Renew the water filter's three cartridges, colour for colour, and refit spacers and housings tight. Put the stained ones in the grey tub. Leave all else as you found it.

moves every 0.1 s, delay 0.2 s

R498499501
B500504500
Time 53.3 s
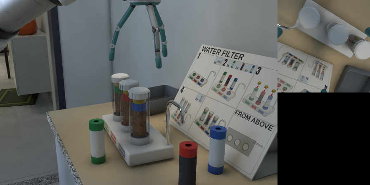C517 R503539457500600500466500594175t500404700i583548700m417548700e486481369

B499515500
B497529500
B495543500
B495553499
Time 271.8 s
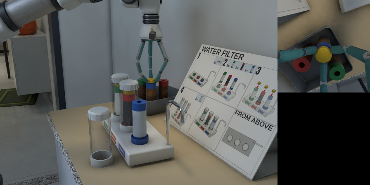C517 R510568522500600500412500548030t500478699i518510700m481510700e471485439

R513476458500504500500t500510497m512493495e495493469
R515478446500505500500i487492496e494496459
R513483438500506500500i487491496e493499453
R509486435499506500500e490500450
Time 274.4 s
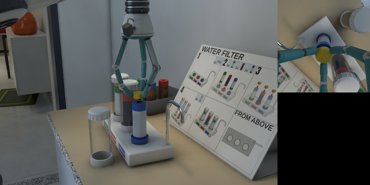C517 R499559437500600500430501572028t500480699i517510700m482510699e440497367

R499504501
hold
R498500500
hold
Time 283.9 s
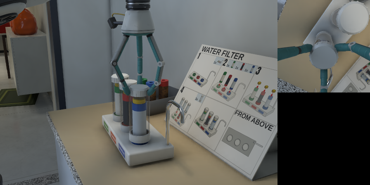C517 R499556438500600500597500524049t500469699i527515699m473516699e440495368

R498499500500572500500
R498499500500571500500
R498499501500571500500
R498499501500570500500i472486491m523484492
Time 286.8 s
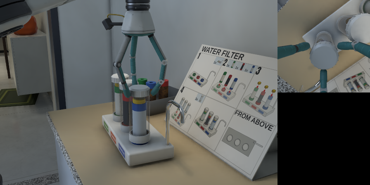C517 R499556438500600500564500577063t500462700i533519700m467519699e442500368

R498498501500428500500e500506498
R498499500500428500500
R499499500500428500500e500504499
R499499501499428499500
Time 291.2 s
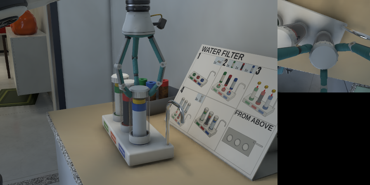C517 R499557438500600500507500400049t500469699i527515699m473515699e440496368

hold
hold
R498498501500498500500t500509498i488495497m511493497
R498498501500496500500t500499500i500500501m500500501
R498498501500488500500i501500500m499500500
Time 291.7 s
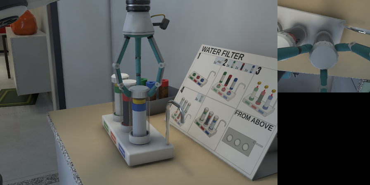C517 R499557438500600500503500400050t500469699i527515699m473516699e440496368

R498498500500477500500t500499500i501500500m499501500e499501499
R498499500500459500500t500498500i501500499m499501499
R499498501500443500500t500497500i502501500m498502500
R499498501500433500500t500496500i503501500m497502500e501507498
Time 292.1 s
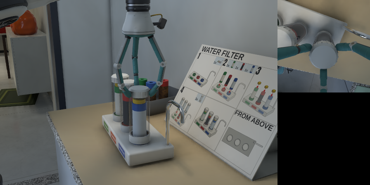C517 R499557438500600500528500404054t500466699i529517699m471516699e440496368

R499499501500429500500t500498500i503501500
R498499501500428499500m498501500e500505498
R498499501500428500500i501501500m498501500
R499498501500428500500t500499500
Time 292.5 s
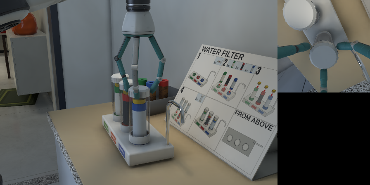C517 R499557438500600500590500457061t500463699i532518699m469518699e441498368

R499499501500428500500e501506499
R499499500500428500500
R498498500500428500500t500500501
R498498501500428500500i501501500e501505499
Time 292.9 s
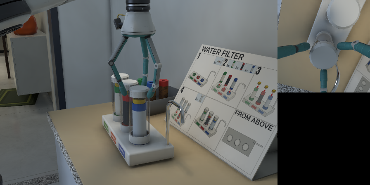C517 R499557438500600500591500542062t500462699i532518699m467519699e442499367

R499499501500428499500
R499499501500428499500
R498499501499428500500e501505499
R498499501499428500500
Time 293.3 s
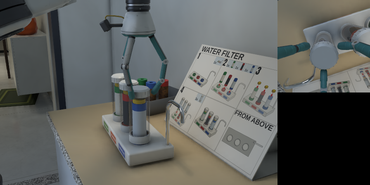C517 R499557438500600500525499597063t500462700i533519699m467519699e442501367

R499498501499428500500e500502499
R499498501500428500500
R499498500500428500500
R498499501500428500500e500504499
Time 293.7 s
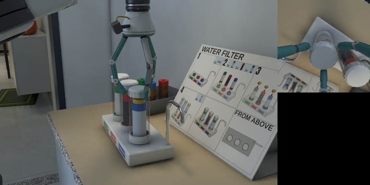C517 R499557438500600500451500587063t500462700i533519699m467519699e443502367

R498499501500429500500
R498498501500437499500
R499498501500448499500
R499499500500468500500
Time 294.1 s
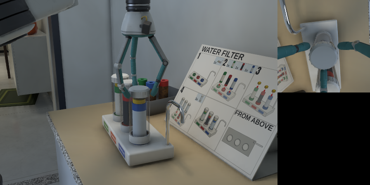C517 R499557438500600500400500510063t500462700i533519699m467519699e443503367

R499499500500484500500
hold
hold
hold
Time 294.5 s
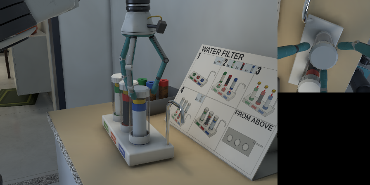C517 R499557438500600500402500481063t500462700i533519699m467519699e443504367

R498498501500503500500t500503500i498499500m502499500
R498499501500505500500t500505500i493496500m507496500
R498499501500511500500t500505500i492495501m504498501e498498499
R499499501500519500500t500505500i496498500m504498500
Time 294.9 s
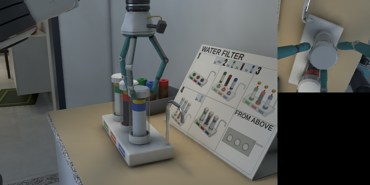C517 R499557438500600500401500483057t500465700i531518699m470517699e443504367

R499498501500531500500t500502500
R499499501500542500500t500508498i490496497m510493497
R498499501500553500500t500515496i481490494m518488494e498498499
R498498501500561500500t500518495i476487493m523485493
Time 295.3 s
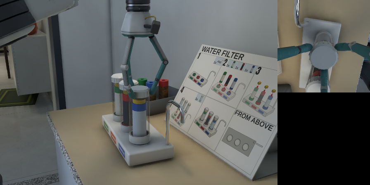C517 R499557438500600500401500516051t500468700i528515699m473517699e443503367

R498498501500566500500
R498498501500567500500i477488493
R498498501500568500500e498498499
R499498501500568500500
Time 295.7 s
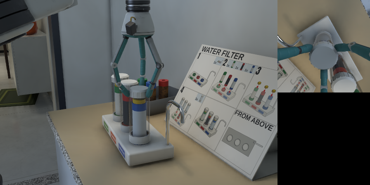C517 R499557438500600500440500580049t500469699i526515699m473516699e443502367

R499498501500568500500
R499498501500568500500e498497499
R499498500500567500500
R498498500500567500500
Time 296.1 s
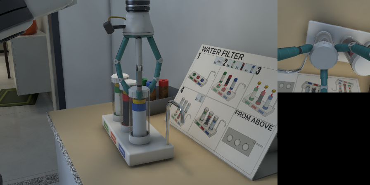C517 R499557438500600500519500598049t500469699i526515699m474516699e442501367

R499498500500568500500e498498499
R499498500500568500500
R499498501500568500500e498495500
R498498500500568500500i476489493
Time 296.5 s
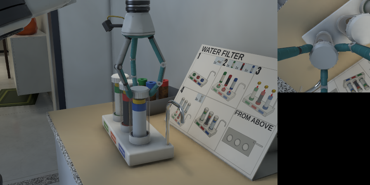C517 R499557438500600500585500553049t500470699i527515699m474516699e442500367

R498498500500568500500
R498498500500567500500e498496500
R499498500500567500500
R498498500500568500500
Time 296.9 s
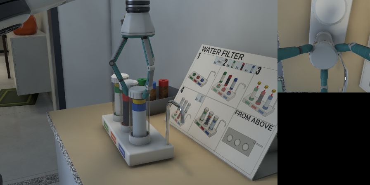C517 R499557438500600500597500474049t500470699i527515699m474516699e441498368

R498498500500568500500
R498498500500566500500e498496500
R498498500500559500500
R498498500500548500500
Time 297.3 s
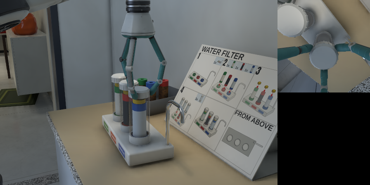C517 R499558438500600500547500412049t500469699i526515699m474516699e441497368

R498498500500531500500
Ri475490493m522485493
hold
hold
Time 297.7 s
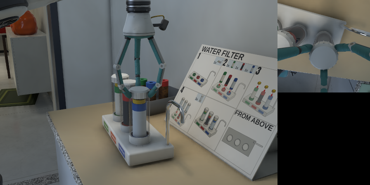C517 R499558438500600500504500400049t500469699i526515699m473516699e441496368

hold
R498498500500498499500t500509498i488495497m511493497
R498498500500496500500t500501500i500500501m501500500
R498498501500488500500t500499500i501500500m499501500
R498498501500477500500t500499500i501501500m499501500
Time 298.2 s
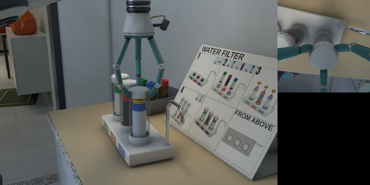C517 R499558438500600500504500400049t500468699i526516699m473515699e440496368

R498498501500459500500t500499500i501501500m499501500e500503499
R498499500500444500500t500498500i502501500m498502500
R498499501500434500500t500495500i505502500m496503500
R498499501500430500500i505502499e500505498
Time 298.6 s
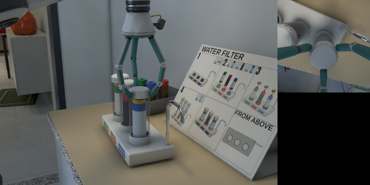C517 R499557438500600500529500404054t500466699i528517700m471516699e441496368

R499498501500429500500i503501500
R499498501500429500500
R499499501500429500500e501505499
R499499500500429500500
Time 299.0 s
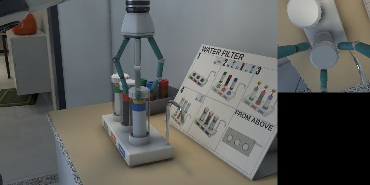C517 R499557438500600500590500456064t500462699i533520699m467519699e441498368

R498499500500429500500
R498498501500429500500e501505499
R499499501500429499500
R499498501500429499500
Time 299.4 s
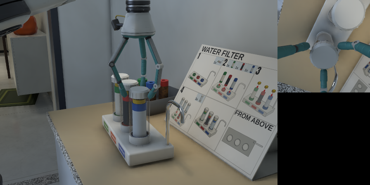C517 R499557438500600500587500550064t500462699i533519700m467519699e442500367

R498499501499429500500e501505499
R498499501499429500500
R499499501500429500500
R499498501500429500500e500503499
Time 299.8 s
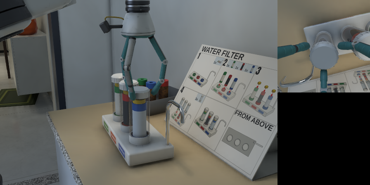C517 R499557438500600500529500596064t500462699i533519700m467519699e442501367

R499498500500430500500
R498498501500430499500
R498499501500429500500
R499499500500430500500e500504499
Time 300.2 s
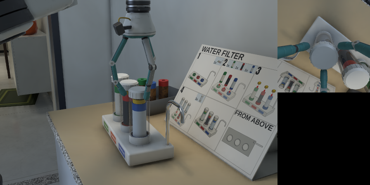C517 R499557438500600500437500578064t500462699i533519700m467519699e443502367

R499499500499438500500
R499498501500449499500
R498498501500468499500
hold
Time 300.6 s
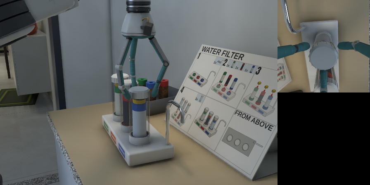C517 R499558438500600500401500516064t500462699i533519700m467519699e443503367

hold
hold
R499499501500500500500
hold
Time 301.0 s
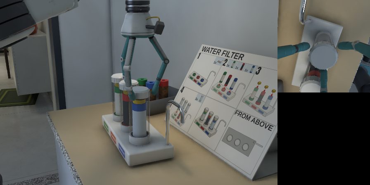C517 R499557438500600500401500488064t500462699i533519700m467519699e443504367

Rt500502500i497498500m502499500
R498498501500502500500t500508500i493496500m507496500
R498498501500505500500t500511500i490494500m510494500
R498498501500511500500t500507499i490494498m510494498
R498499501500519500500t500517495i477487492m522487493
R499499500500531500500t500529491i463480485m535479486e498498499
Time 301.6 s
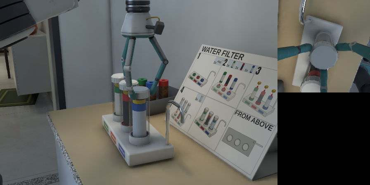C517 R499557438500600500400500492051t500468700i528516700m473516700e443504367

R499499500500542500500t500531489i461479483m537477484
R498498501500554500500t500530490i462479484
R498498501500561500500i462478484
R498498501500566500500t500529491m538477484e498498499
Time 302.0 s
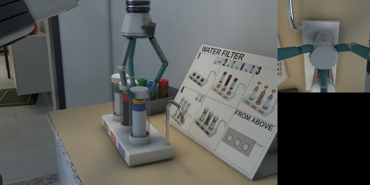C517 R499558438500600500403500523048t500470698i526515699m474516699e443503367

R498498501500568500500
R498498501499568500500
R498498501499568500500e498497499
R498498501500568500500
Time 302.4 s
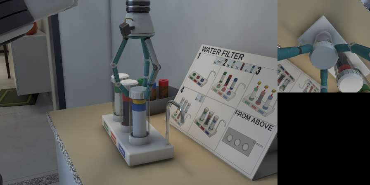C517 R499558438500600500456500590048t500470698i526515699m474516699e442502367

R498498501500569500500
R499498500500569500500e498498499
R499498501500568500500
R499498501500568500500e498495500
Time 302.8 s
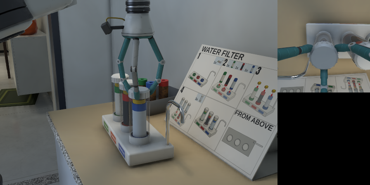C517 R499558438500600500537500593048t500470698i526515699m474516699e442501367

R498498500500568500500
R498498500500568500500m537476484
R499498500500567500500e499498500
R499498500500560500500
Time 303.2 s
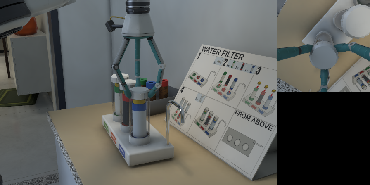C517 R499558438500600500593500536048t500470698i526515699m474516699e441499367

R499498501500550500500
R498498500500539500500
R498498500500530500500
R498498500500525500500i460480483m535475484e498498499
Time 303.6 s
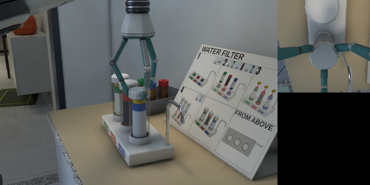C517 R499558438500600500596500473048t500470698i526515699m474516699e441499367

R499498501500523500500
R499498501500521500500i459482484m533473485
R499498501500519500500
R499498501500515500500
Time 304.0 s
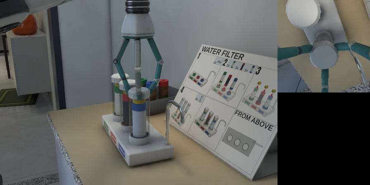C517 R499558438500600500580500440048t500470698i528513699m476517698e441498368

R499498501500511500500i458483483m533472484
R499498501500508500500
R499498501500507500500i457485484m531470485
R499498501500507500500
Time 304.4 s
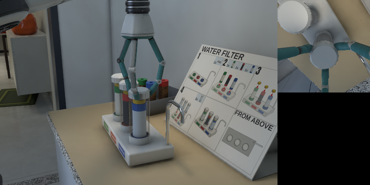C517 R499558438500600500570500428048t500470698i529513699m477518698e441498368

R499499501500499500500i455487483m529468485
hold
Ri454489483m527466485
hold
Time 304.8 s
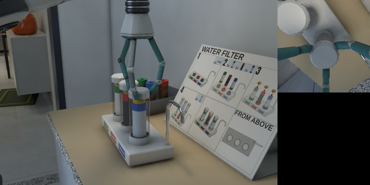C517 R499558438500600500568500427048t500470698i529512699m478518698e441498367

hold
R499499501500500500500t500515496i477492494m516485494
Rt500501500i500499500m501500500
R499498501500500500500t500499500i501500500m499500500
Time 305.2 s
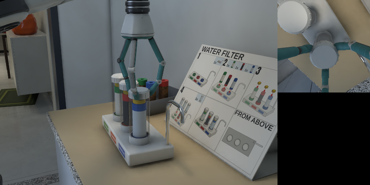C517 R499558438500600500570500429048t500470698i529513699m477518698e441498367

R499496501500500500500t500499500i501501500m499500500
R499489501t500499500i501501500m499500500
R497479501500499500500t500498500i502502500m498501500
R493465501500496500500t500491500i506505500m490504500
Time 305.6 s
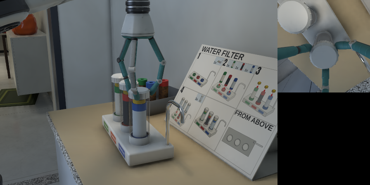C517 R499557438500600500571500429053t500467698i531514699m475519699e441498368

R486454501500491500500t500490501i505506500m490503501
R473452501500485500500t500494501m492501501e490488497
R460457502500481500500
R452469501499481500500i500501500
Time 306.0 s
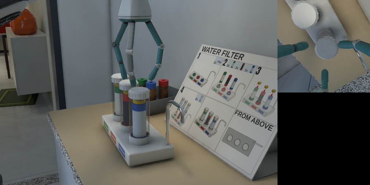C517 R495544438500600500577500436071t500457699i536520699m465522700e440494368

R453480501499484500500
R463490500499489501500
R474496501500494501500
R486499501500497501500
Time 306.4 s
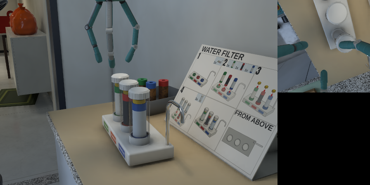C517 R481535438501600500588499452071t500458699i536521699m464521700e436493365

hold
hold
hold
hold
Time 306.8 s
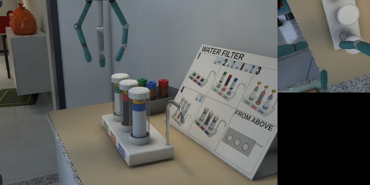C517 R476535438500600500590500456071t500458699i536521699m464521700e434494364

hold
hold
hold
hold
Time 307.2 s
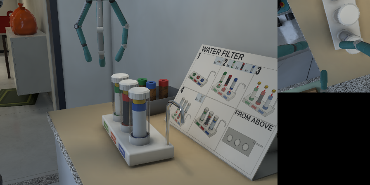C517 R476535438500600500590500456071t500458699i536521699m464521700e434494364

hold
hold
hold
hold
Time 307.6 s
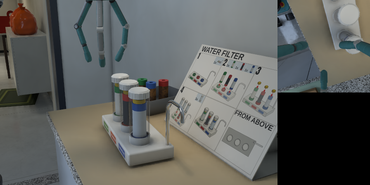C517 R476535438500600500590500455071t500458699i536521699m464521700e434494364

done
